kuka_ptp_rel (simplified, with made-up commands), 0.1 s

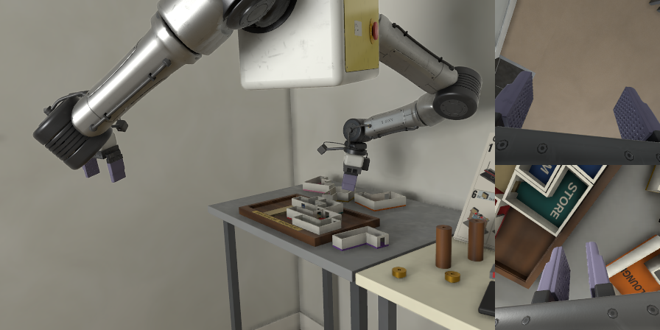R joints -56 23 38 112 -127 65 -41, 84 -530 94, 20 5 -98, 26 -97 0, 22. L joints 54 11 -61 77 56 -91 134, 561 0 233, 0 -16 -99, -98 18 -3, 94. Torso joints 687. Base. Camera -282 861 462, 45 -87 -20, -89 -44 -6

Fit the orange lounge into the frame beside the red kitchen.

R: PTP_REL {A1 0.87, A2 -2.15, A3 1.90, A4 -0.49, A5 -0.38, A6 -0.83, A7 3.90}
